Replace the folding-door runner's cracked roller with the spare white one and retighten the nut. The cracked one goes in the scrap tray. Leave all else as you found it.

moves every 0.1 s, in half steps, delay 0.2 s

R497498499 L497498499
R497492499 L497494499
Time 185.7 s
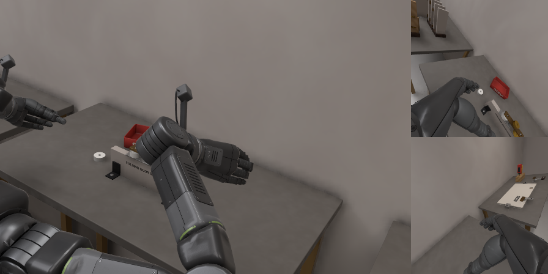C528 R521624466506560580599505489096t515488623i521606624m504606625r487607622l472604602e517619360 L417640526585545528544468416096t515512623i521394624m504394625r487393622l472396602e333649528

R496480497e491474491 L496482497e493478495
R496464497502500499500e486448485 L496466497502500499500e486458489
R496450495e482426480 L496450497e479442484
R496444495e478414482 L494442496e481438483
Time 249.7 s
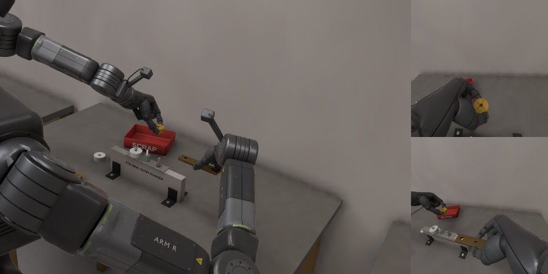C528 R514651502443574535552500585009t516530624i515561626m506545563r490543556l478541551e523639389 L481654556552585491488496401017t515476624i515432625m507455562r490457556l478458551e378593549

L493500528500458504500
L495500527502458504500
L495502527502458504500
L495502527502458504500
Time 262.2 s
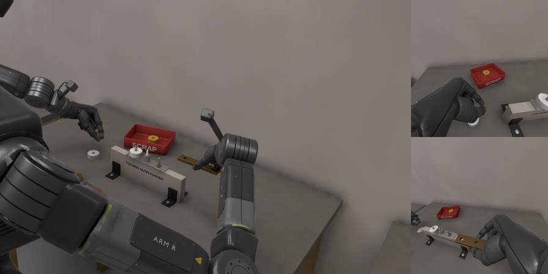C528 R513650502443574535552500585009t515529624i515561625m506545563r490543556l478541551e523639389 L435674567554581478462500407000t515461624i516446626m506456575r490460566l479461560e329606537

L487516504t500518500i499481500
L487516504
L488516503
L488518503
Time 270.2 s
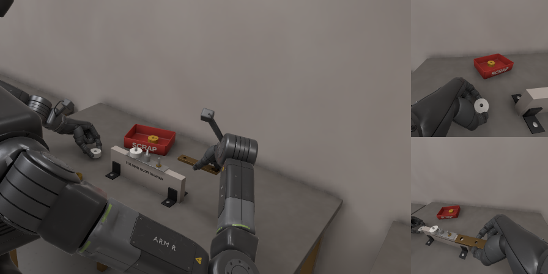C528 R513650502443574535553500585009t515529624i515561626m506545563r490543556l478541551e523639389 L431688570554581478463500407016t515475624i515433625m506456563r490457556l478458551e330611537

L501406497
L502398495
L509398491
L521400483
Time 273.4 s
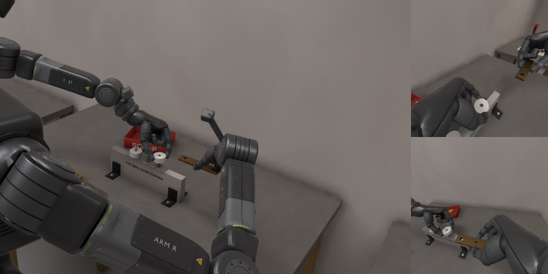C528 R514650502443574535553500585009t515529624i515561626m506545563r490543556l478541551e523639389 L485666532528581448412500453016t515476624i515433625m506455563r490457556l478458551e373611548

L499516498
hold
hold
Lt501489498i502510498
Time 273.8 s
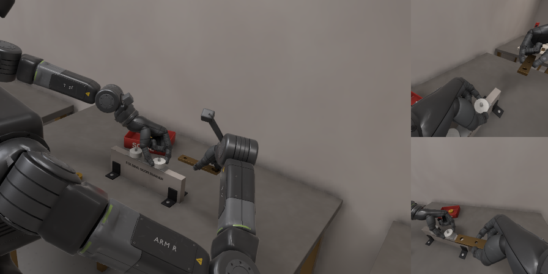C528 R514650502443574535552500585009t515529624i515561626m506545563r490543556l478541551e523639389 L485669532528581448412500453016t515476624i515433625m506455563r490457556l478458551e374612548

Lt500497499i500503499
Lt500501500i500499500
Lt500501500i500499500
Lt500502500i500498500
Lt500502500i500498500
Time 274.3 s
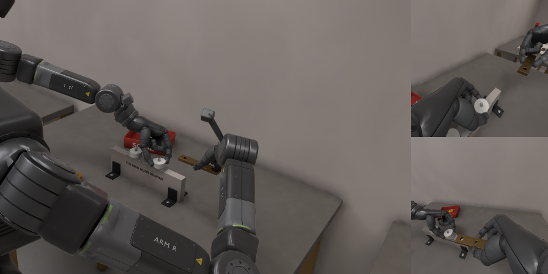C528 R514650502443574535553500585009t515529624i515561626m506545563r490543556l478541551e523639389 L485670532528581448412500453020t515478624i515431625m506455563r490457556l478458551e374612548

Lt500503500i500497500
Lt500502500m500500502r500501501l500501501
Lt500501500i500498500m500501506r500501502l500500503
Lr500502506l501502505
Lm500500506r500501504l500501503
Lm500500506r500502506l501502505
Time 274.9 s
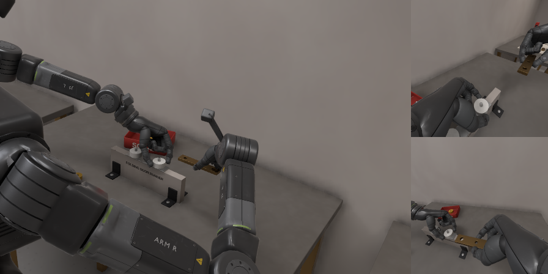C528 R514650502443574535553500585009t515529624i515561626m506545563r490543556l478541551e523639389 L485670532528581448412500453023t515480624i515427625m506456568r490458558l478459554e374612548

L498494501t500503500i500496500r500501505
L498476501m500500502
L494454501m500500501l500500502
L482430504m500500501r500500501l500500501
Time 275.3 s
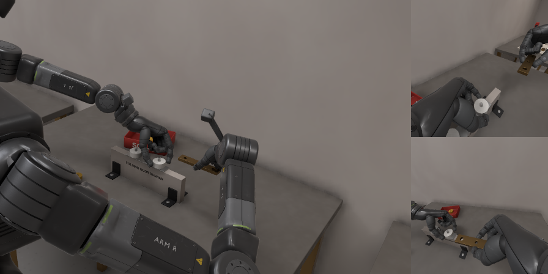C528 R514650502443574535553500585009t515529624i515561626m506545563r490543556l478541551e523639389 L485669532528581448412500453027t515482624i515424625m506456573r490460565l479461559e374612548

L468422507501496502500t500496500i500504500
L458440505502486508500t500495500
L454468497503474512500t501490499i501509499m500500498r500500498l500500498e462458500
L448492494505466515500t500498500i500502500m500500501r500500501l501500500e468468498
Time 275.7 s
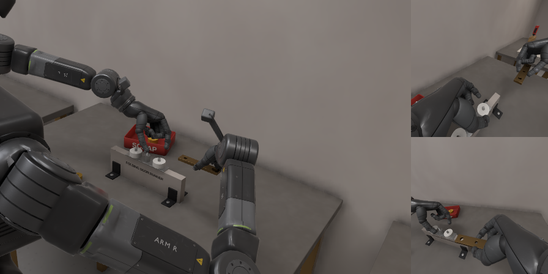C528 R514650502443574535552500585009t515529624i515561626m506545563r490543556l478541551e523639389 L480656533528582450413499450024t515480624i515426625m506456574r490460566l478461560e367606549

R496498502 L444500494506464517500t500501500i499499500m500500501r500500501e465478497
R481500516 L439504494506462517500r500500501l500500501
R463500533 L439504494506462517500
R439500554 L439502494506462517500t500501500
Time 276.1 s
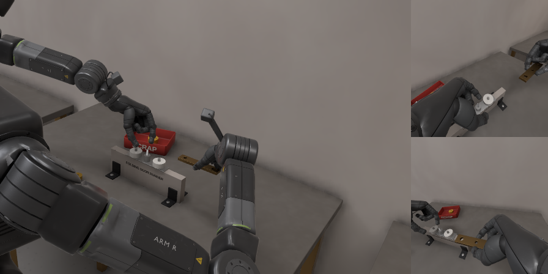C528 R513651503443574535553500585009t515529624i515561626m506545563r490543556l478541551e523639389 L470656533530587460427493432021t515478624i515428625m506457574r490460566l479461560e360601548

R426502569 L437502494506462517500
R417506577 L439504494506462517500
R417504577 L439504494507464519500
R415504576 L438504492505464520500
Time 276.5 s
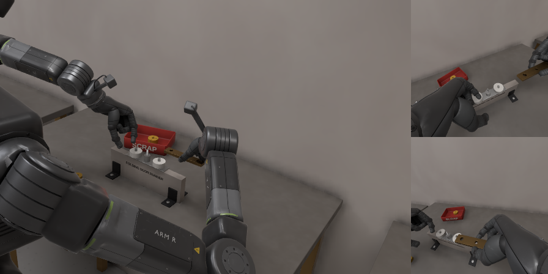C528 R500651515443574535552500585009t515529624i515561626m506545563r490543556l478541551e520641402 L458657533529591471448490415022t515479624i515427625m506456574r490460566l478461560e356600548

R415506576 L440502491507462519500
R421518571e453518578 L446504493506462517500
R427532561 L450506493506462517500
R447540541 L456508492505464520500
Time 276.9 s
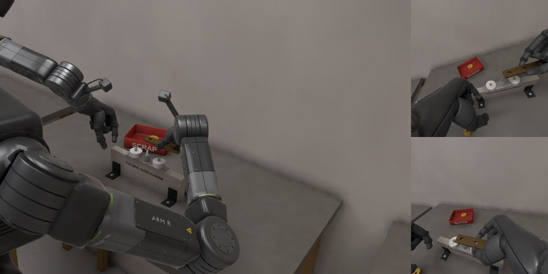C528 R484653530443574535552500585009t515529624i515561626m506545563r490543556l478541551e514643418 L447658532524595481472489405022t515479624i515427625m506456574r490460566l478461560e356600548

R468536522 L461510492507464519500
R487520506 L460514490507464519500e538496506
R497506499 L454522493507462519500
L448532494507462519500
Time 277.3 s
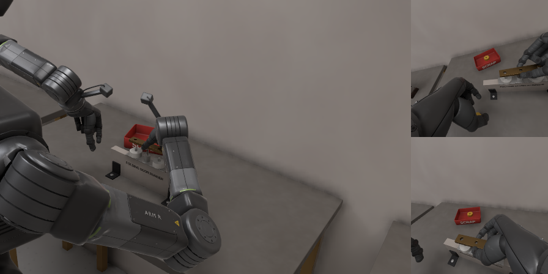C528 R477660536443574535552501585009t515529624i515561626m506545563r490543556l478541551e508647424 L438660532517598490497491400022t515479624i515427625m506456574r490460566l478461560e361600548

L446542495506462517500
L453548494506464517500e532518502
L462548494506466517500e541510502
L474538497504472513500e540500501
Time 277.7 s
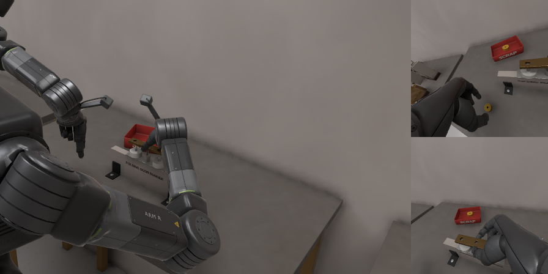C528 R477661536443574535552500585009t515529624i515561626m506545563r490543556l478541551e508647424 L428668532507600497523495403022t515479624i515427625m506456574r490460566l478461560e366602549

L483526497503480510500e530500499
L492512497503490505500e518496500
hold
hold
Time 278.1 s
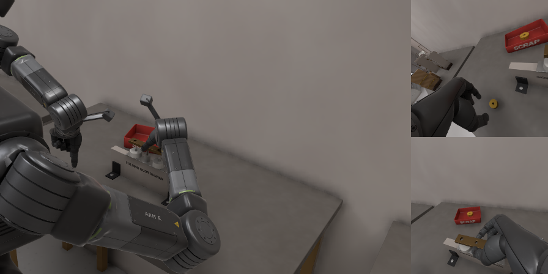C528 R477660536443574535553500585009t515529624i515561626m506545563r490543556l478541551e508647424 L424674532500600500536500407022t515479624i515427625m506456574r490460566l478461560e372602549

hold
Rt500514497
hold
hold
R503496496
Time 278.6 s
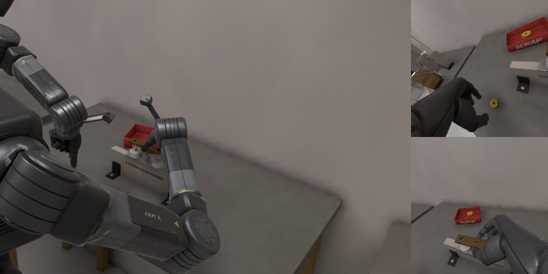C528 R477661536443574535553500585009t514530624i515561626m506545563r490543556l478541551e508647424 L424674531500600500536500407022t515479624i515427625m506456574r490460566l478461560e373602549

hold
hold
Rt502514496
L499498498
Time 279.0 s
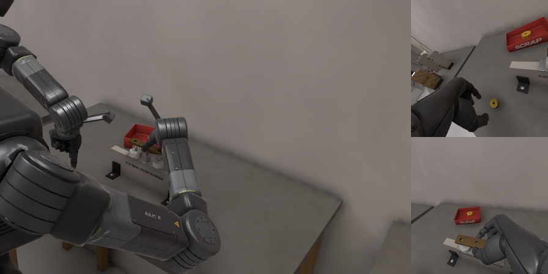C528 R477660536443574535553500585009t514530624i515561626m506545563r490543556l478541551e508647424 L424674532500600500536500407022t515479624i515427625m506456574r490460566l478461560e373602549

L500502500
R502504499500502500500 L505520511500498500500
R502510499 L510540520
R502514499500502500500 L510550520
R501512497 L507548514
R501514497 L505540506
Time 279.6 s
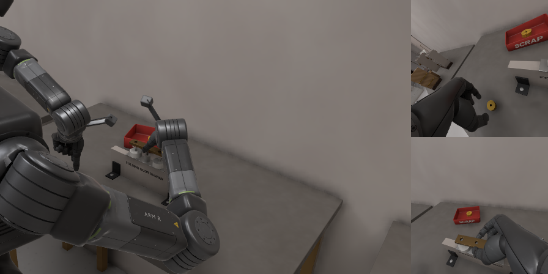C528 R477662537443574535553501585009t514530624i515561626m506545563r490543556l478541551e508648424 L425681535500600500537500407022t515479624i515427625m506456574r490460566l478461560e373605549

R501516497t503514496 L504536503
R499518498 L502532499
R499516498 L499528498
L499516498
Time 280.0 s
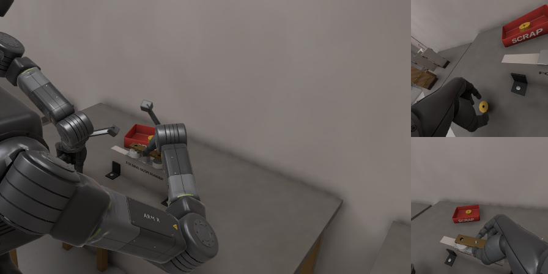C528 R477665537443574536554500584009t515530625i515561626m506545563r490543556l478541551e507649423 L426689536500600500537500407022t515479624i515427625m506456574r490460566l478461560e375609548

hold
R501500497
hold
Rt501513496i502487496
Rt500506498i501494498 Lt500495500i500505500
Rt499500500i500501500
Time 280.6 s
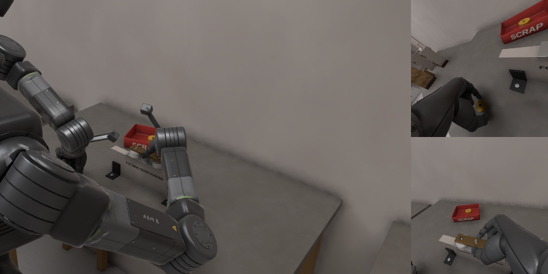C528 R477667537443574536553500585009t516530624i515561626m506545563r490543556l478541551e507649423 L426691536500600500537500407022t515479624i515427625m506456574r490460566l478461560e375610548

Rt500499500 Li500505500
Rt500499500i500502500 Lt500496500i500505500
Rt500498500i499502500 Li500505500
Rt500497500i499503500 Lt500496500
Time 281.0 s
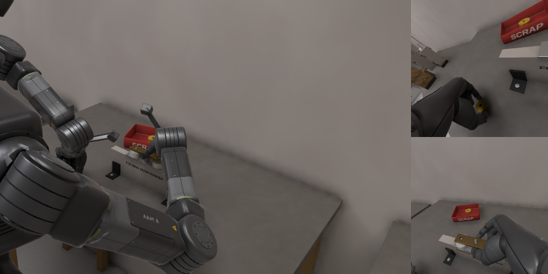C528 R478667537443574535554500584012t515527625i515563626m506545563r490543556l478541551e507649423 L426691536500600500537500407014t515474624i515433625m506457574r490460566l478461560e375610548

Rt500496500i500505500m500500503r500499502l500498502 Lt500498499
Rt500498500m500498507r500498506l500498505 Lt500493498i501507498m500500498r500500498l501500498
Rt500501500m500497506r500498504l501498505 Lt501489497i502512496m500500497r500500497
Rt500501500m500499506r500497504l501500503 Lt501489497i502512496m500500497r500500497l501499497
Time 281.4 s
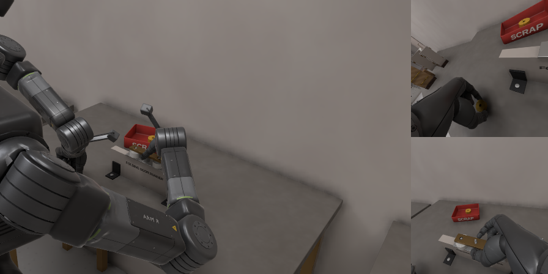C528 R478667537443574535554500584017t515524625i515568626m506545566r490542558l478540553e507649423 L426691536500600500537500407012t515472624i515435626m506456574r490460566l478461559e375610548

Rt500501500m500501504r500498503l500500502 Lt501487497i502512497m500500497r500500497
Rm500501504r500499503l500500502 Lm500500497r500500497l501500497
R502486495t500497500i500503500r500500502 Lm500500497r500500497l500500498
R507468492m500500502r500500502l500500502 Lt501488497m500500497r500500497l500500498
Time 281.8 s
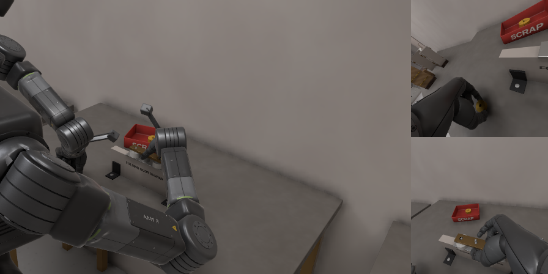C528 R477667537443574535554500584016t515525625i515569626m506544572r490539563l478539557e507649423 L426691536500600500537500407011t515472624i516436625m506456570r490460562l479460556e375610548

R526446481r500500502 L501486497m500500497r500500497l500500498
R547432464 L501468497
R571436444r500501501l501500501 L505440497m500500497r500499498l500499498
R582452430e545480436 L510414497
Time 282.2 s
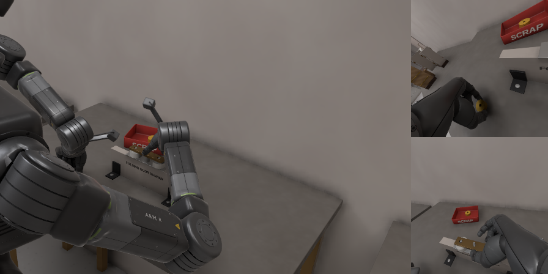C528 R482659534444574536554500584021t515522625i515572626m506544574r490539565l478539559e511646421 L426689536500600500537500407010t515471624i516436625m507456567r491460558l479460553e375609548

R591466421 L514394498e497440504
R590472419 L517384498m500499498r499499499l500499499e503416501
R591472421e535476421 L529384500e522396494
R587472423e530478424 L546388498e540390487
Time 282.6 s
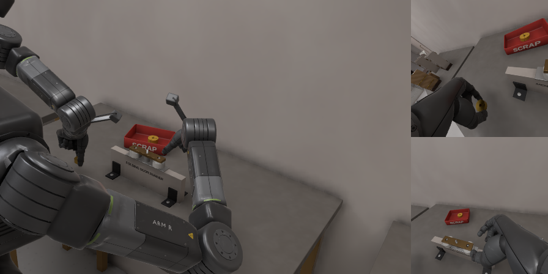C528 R498652520444574536554500584021t515522625i515572626m506544574r490540566l479539560e519641407 L428671536500600500537500407011t515471624i516436625m507456564r490459557l478459552e374599549

R575482431 L550418498498490501500t502488497r500498499e553408481
R557478448 L547440500500474500500e559428479
R534488468 L540470501500462500500e563450479
R514494487 L538480502500458500500e567464477
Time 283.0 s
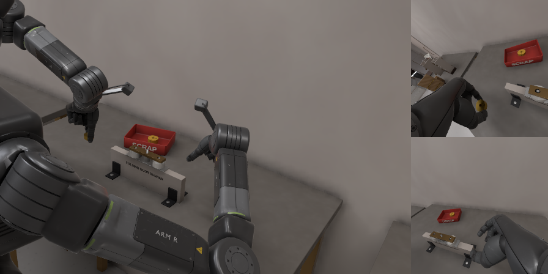C528 R513647507443574536554500584021t515522625i515572626m506544574r490540566l479539560e524638394 L437654536500600500543500410011t516472624i516436625m507455563r490457556l478458551e382580546

L540484501500458500500e563476479
L545488501500460500500e562492481
L548494499500460500500e566500480
L553496499500460500500e568494474
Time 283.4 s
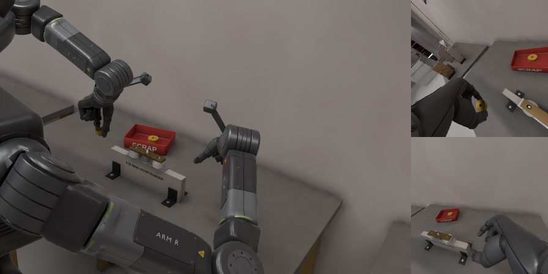C528 R515647505443574536554500584021t515522625i515572626m506544574r490540566l479539560e524637393 L445651536500600500566500425011t516472624i516436625m507455563r490457556l478458551e394575542

L553496499500458500500e568492470
L555496500502458499500
L555498500501458497500
L555498500501460497500
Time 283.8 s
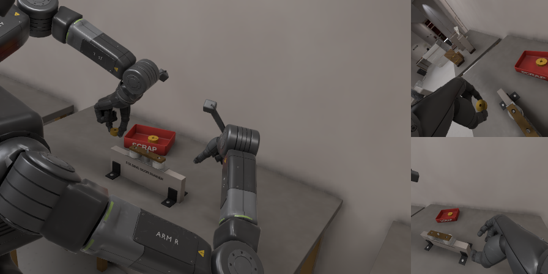C528 R515647505443574536554500584021t515522625i515572626m506544574r490540566l479539560e524637393 L456651536499600500584500446011t516472624i516436625m507455563r490457556l478458551e407575537

L549500501499460498500
R497498499 L545500501500460500500
L545508501500464500500
L549518501500470500500
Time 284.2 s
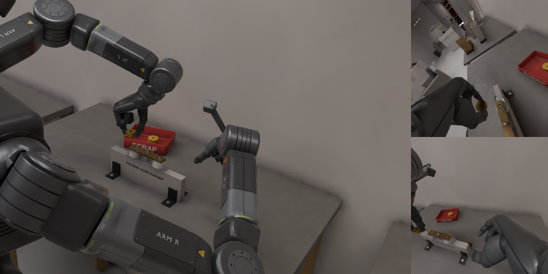C528 R515647505443574536554500584021t515522625i515572626m506544574r490540566l479539560e524637393 L466651537500600500595500470011t516472624i516436625m507455563r490457556l478458551e417580532

L547532500499482498500
L538538500
L522530500502498499500
hold
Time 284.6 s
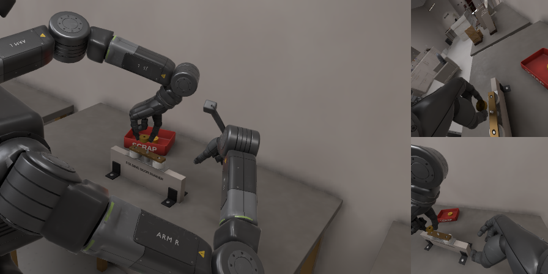C528 R515647505443574536554500584021t515522625i515572626m506544574r490540566l479539560e524637393 L475656537500600499599500484011t516472624i516436625m507455563r490457556l478458551e427587527

hold
L496498500
hold
hold
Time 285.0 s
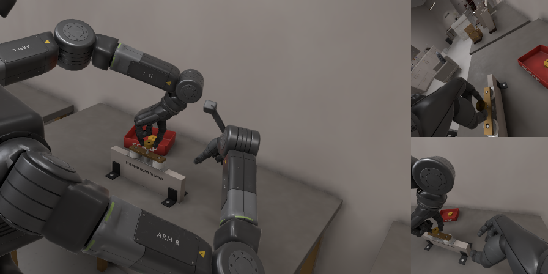C528 R515647505443574536554500584021t515522625i515572626m506544574r490540566l479539560e524637393 L476659537500600500599500485011t516472624i516436625m507455563r490457556l478458551e428589525

hold
R496498502 L496498502
R495498503
hold
L496498500
hold
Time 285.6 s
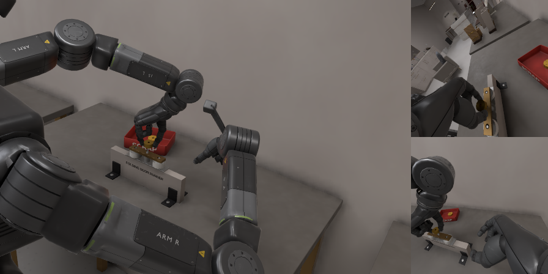C528 R515647505443574536554500584021t515522625i515572626m506544574r490540566l479539560e524637393 L476659537500600500599500484011t516472624i516436625m507455563r490457556l478458551e428589525

hold
L496502500
L494506501
L494510501
L496510500
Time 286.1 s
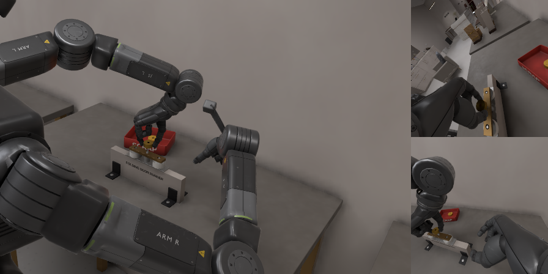C528 R514647505443574536554500584021t515522625i515572626m506544574r490540566l479539560e524637393 L476659537500600500599500484011t516472624i516436625m507455563r490457556l478458551e428589526

L497510499
L497510499
hold
hold
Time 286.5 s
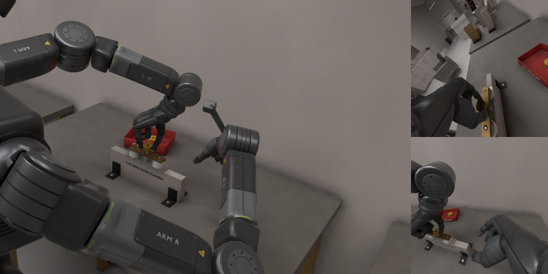C528 R515647506443574536554500584021t515522625i515572626m506544574r490540566l479539560e524637393 L476662537500600500599500485011t516472624i516436625m507455563r490457556l478458551e428590526

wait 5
L496496500
hold
hold
L497496499500514500500t501485496i502514495
L500494500500534500500t501481494i503518493
L500494500499566498500i503519493
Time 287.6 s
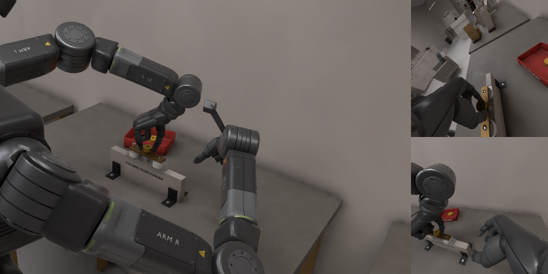C528 R515647505443574536554500584021t515522625i515572626m506544574r490540566l479539560e524637393 L476662537500600500599500484011t516472624i516436625m507455563r490457556l478458551e428590526

L498496501499594498500t501478493i504522492
L497494499500610500500t502476491i504525490
L497496499500616500500t502475491i504526490
L498496501500618500500t503474491e439468536
